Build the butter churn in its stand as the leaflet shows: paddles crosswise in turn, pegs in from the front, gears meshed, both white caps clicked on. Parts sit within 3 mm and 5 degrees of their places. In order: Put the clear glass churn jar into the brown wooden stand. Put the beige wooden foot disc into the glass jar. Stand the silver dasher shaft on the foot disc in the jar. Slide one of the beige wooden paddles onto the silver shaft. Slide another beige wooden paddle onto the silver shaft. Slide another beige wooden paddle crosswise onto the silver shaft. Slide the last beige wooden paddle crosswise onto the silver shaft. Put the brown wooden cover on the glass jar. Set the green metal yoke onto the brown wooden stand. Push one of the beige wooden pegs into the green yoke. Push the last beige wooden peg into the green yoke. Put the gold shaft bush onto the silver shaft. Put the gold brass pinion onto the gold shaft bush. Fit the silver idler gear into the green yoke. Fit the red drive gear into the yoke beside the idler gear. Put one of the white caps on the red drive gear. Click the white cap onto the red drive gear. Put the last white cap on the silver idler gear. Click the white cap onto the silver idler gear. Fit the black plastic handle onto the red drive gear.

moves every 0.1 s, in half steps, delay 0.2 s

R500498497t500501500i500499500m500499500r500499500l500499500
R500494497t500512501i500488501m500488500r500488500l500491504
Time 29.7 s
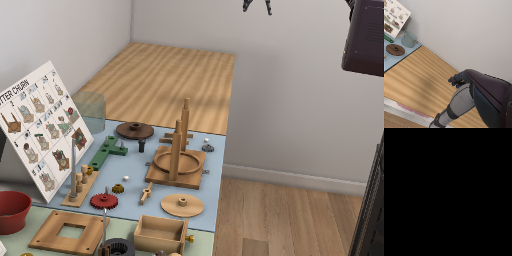C523 R573575733500600500405500530080t513490603i518589604m503590605r489590602l476588586e661545734

R500486497500498500500t500511501i500486501
R500480497500492500500t500514501i500487501m500488500r500489500l500493504
R500476497499486501500t500512500i500489500m500488500r500489500l501486503
R500480497499480501500t500512500i500489500m500488500r500488500l501482502
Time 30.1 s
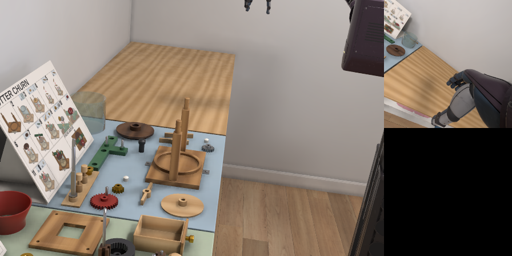C523 R573573733500600500404500528062t513501605i518575606m503578605r489578602l476580590e661545734

R500488497496474501500t500511500i500490500m500488500r500488500
R499494499496476501500t500511500i500489500m500488500r500488500l500495500
R499498499497482500500t500509500i500494500m500495500r500495500l500496500
R500500497500488500500t500503500i500495500m500495500r500495500
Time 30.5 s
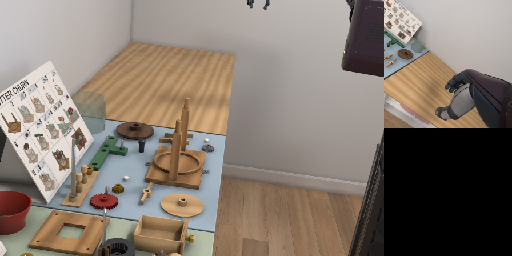C523 R573570733499600497401499512035t513515605i518562606m503563605r490564602l477562592e661545734

Rt500499500m500499500r500497500
Rt500505499i500495499m500497499
Rt500501500i500499500m500499500
Rt500502500i500501500m500499500
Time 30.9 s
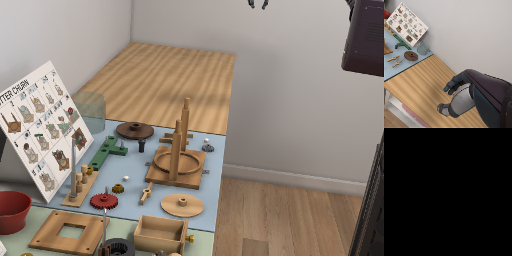C523 R573570733499600497400499507026t513519605i518557606m503559605r490558602l477560592e661545734

hold
hold
hold
R500498494
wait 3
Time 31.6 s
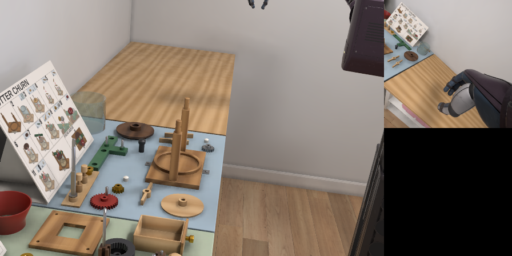C523 R573570733499600497400500507024t513521605i518558606m503558605r490558602l477559592e661545734

B502501503
B506503512
B511507524
B516511537
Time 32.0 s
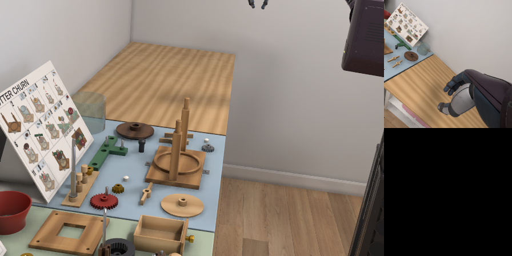C523 R572570732499600497400499506024t513521605i518558606m503558605r490558602l477559592e658545733

B521514548
B526517556
B530520564
B532522570
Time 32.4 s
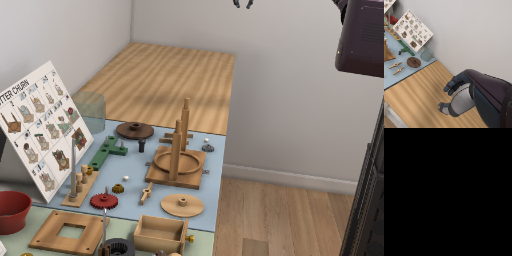C523 R549570718500600497400499494024t513521605i518558606m503558605r490558602l477559592e631545729

B532522573
B533523576
B533524575
B533523573
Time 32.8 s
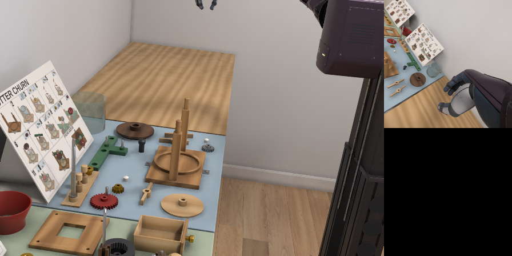C523 R513570686500600497404500473024t513521605i518558606m503558605r490558602l477559592e589545714

B531521570
B529519564
B525517555
B521514546
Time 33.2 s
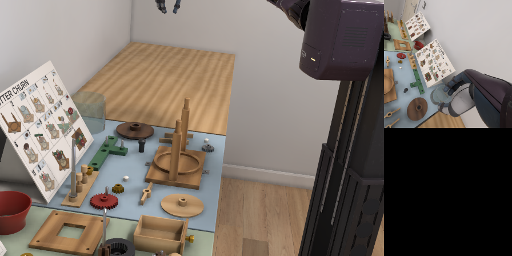C523 R484570647501600497412500452024t513521605i518558606m503558605r490558602l477559592e554545692

B516511536
B512507525
B506503513
hold
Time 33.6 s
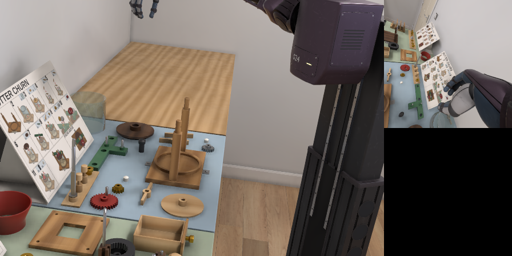C523 R471570620502600497419500441024t513521605i518558606m503558605r490558602l477559592e537545677

hold
hold
hold
hold
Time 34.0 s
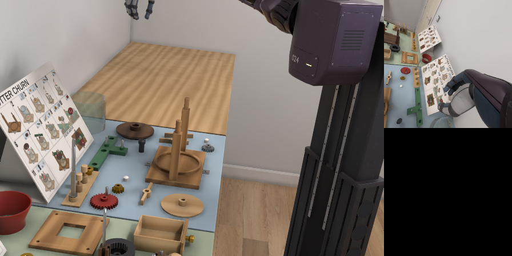C523 R470570619501600497420499440024t513521605i518558606m503558605r490558602l477559592e536545676

hold
hold
hold
R497508506501502501500
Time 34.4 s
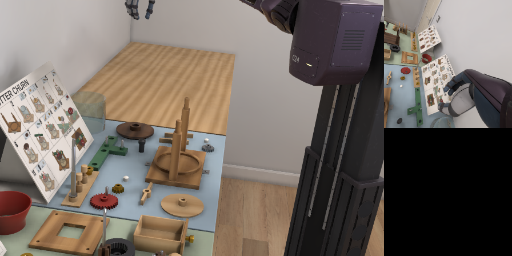C523 R470570618501600497420500440024t513521605i518558606m503558605r490558602l477559592e536545676

R489522511500506503500
R477540525500510506500
R468556536501514507500
R463568545501516507500
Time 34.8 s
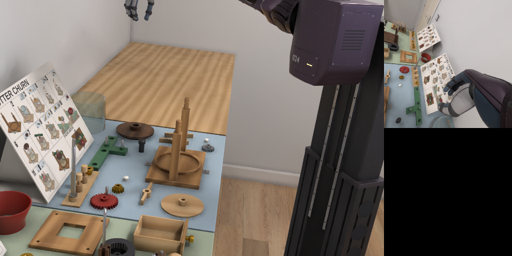C523 R468573620500600497418498442024t513521605i518558606m503558605r490558602l477559592e537547677

R458576549500518508500
R460578550501518510500
R464582552501518510500
R470582549501518510500
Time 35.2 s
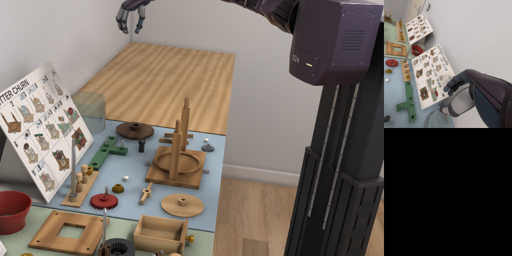C523 R460588630495600498412494452024t513521605i518558606m503558605r490558602l477559592e538552679

R473586546501518510500
R477590542501518510500
R481594538501518510500
R483596537500518511500
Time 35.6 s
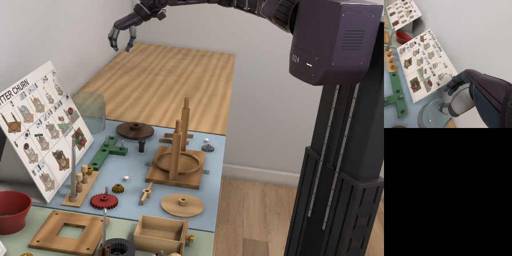C523 R453606641488599500407489464024t513521605i518558606m503558605r490558602l477559592e539556679

R483596534500518511500
R484598532501518510500
R486594528501518510500
R487584524500514508500
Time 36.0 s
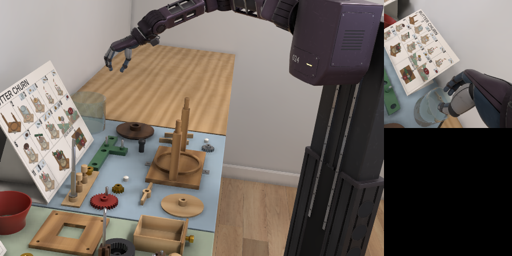C523 R449626649481598502404482476024t513521605i518558606m503558605r490558602l477559592e534559676

R490570518500512506500
R494550511
R497528506500504503500
R499510501
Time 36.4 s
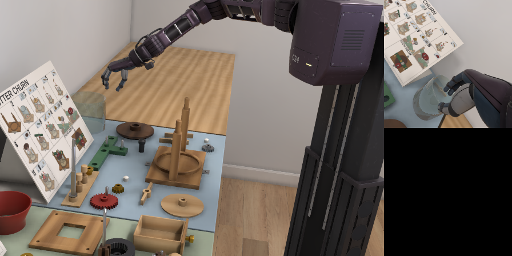C523 R446643654478597504403478485024t513521605i518558606m503558605r490558602l477559592e530566672

R501502499
hold
hold
hold
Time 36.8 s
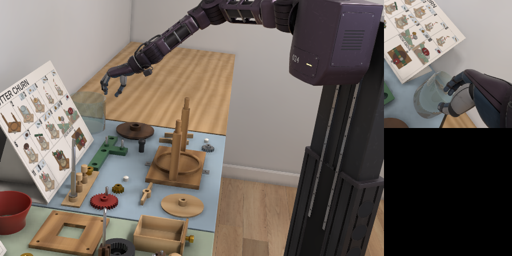C523 R445646655477597505404477486024t513521605i518558606m503558605r490558602l477559592e529568671

hold
R499514499
R492530500
R486550500
R483562500
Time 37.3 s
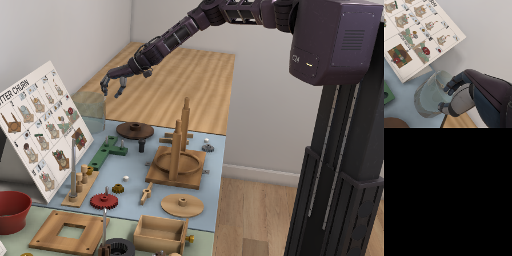C523 R444649655477597505404477487024t513521605i518558606m503558605r490558602l477559592e528570670

R486566503
R486566503501500499500t500505500m500495500r500494500l500495500
R490542501l499500500
R497522497t500505500m500495500r500494500l500501500
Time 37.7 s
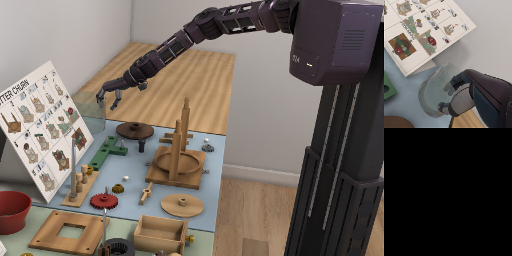C523 R441662656477597505403478486023t513522605i518558606m503557605r490557602l477558592e525583662

R501508499t500505500m500495500r500494500
Rt500505500m500495500r500494500
Rt500505500m500495500r500494500
Rt500505500m500495500r500494500
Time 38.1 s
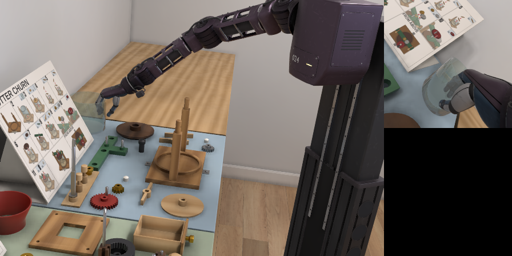C523 R440666656477597505403478486013t513528605i518558606m503550605r489549603l477559592e525586659

Rt500505500m500495500r500499499
Rt500505500m500495500
Rt501508497i500495499m500498499
Rt502520490i500488496m500495496r501496498l500499500
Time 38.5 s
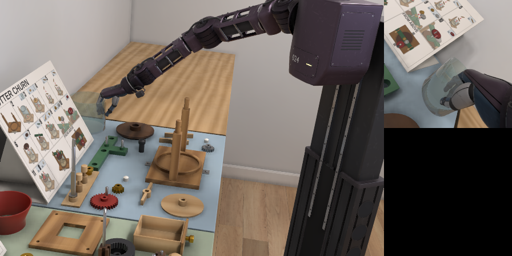C523 R440665656477597505403478486007t513532605i518558606m503546606r489547603l477559592e525586659

R501496499t504528484i499484495m501492495r501495498l500498500
R501486499t504529483i499487495m501490494r501494498
R501472499501498501500t504529482i500492497l500497500
R501448499500490503500t503529482i500492497m500489494
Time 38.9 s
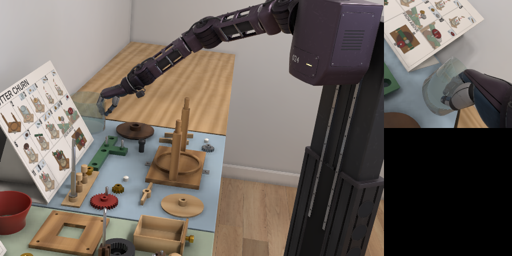C523 R440665656478597505403479486000t514535604i517549603m504546605r490547602l477558592e524585660

R501426499500482503500r500494498l500498500
R503408497500472503500l500498500
R503404497499464501500l500498500
R501402499499460501500
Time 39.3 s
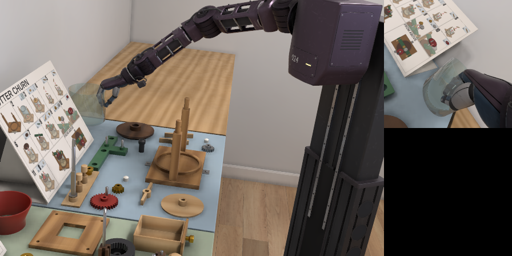C523 R440653656477597503406479474000t514535603i517549603m502545605r489545602l477556592e524574665

R504404499500460503500r501496498l501498499
R514414492500460503500
R526430483499460501500
R540450467499458501500
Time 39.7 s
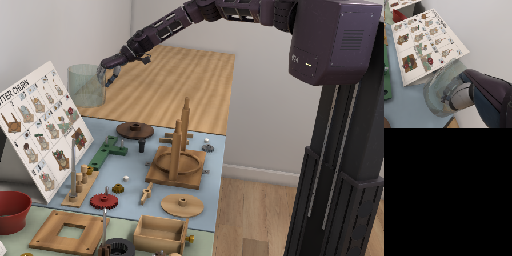C523 R441635656478597496417479449000t514536603i517549603m502544605r490545602l477553591e526563669

R554468455499458501500e528496526
R564482448499460504500e532504530
R569488444499460504500e532502527
R571490441497458503500t502529483m502489494
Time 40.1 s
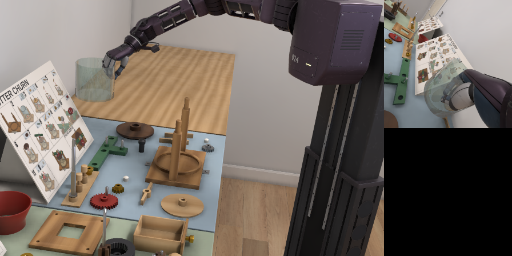C523 R451629648480597490435479427000t514535603i517549603m502544605r490545602l477553591e532560674

R573492440499458501500
R570496440499458501500
R567500443499460501500
R563506447496458501500
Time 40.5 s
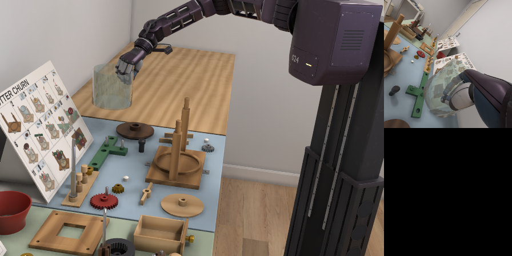C523 R465630637484597485458479411000t513535603i517549603m501544605r490545602l477553591e536560678

R560514450496458501500
R556522454497458500500
R554526455499460501500t501529483m503489493
R553526457499460501500
